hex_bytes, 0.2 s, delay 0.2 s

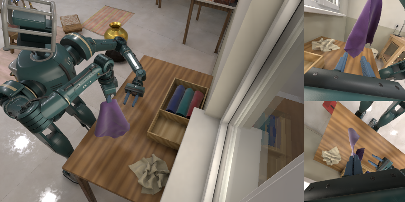R -151 740 635, 0 100 0, -41 0 91, 2. L -71 935 776, -29 21 -93, -95 0 30, 40. Base. Camera 1102, 5 76 65, 100 -6 0

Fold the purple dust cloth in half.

806816802801802941F8F82081886282D7F2803A33800800800
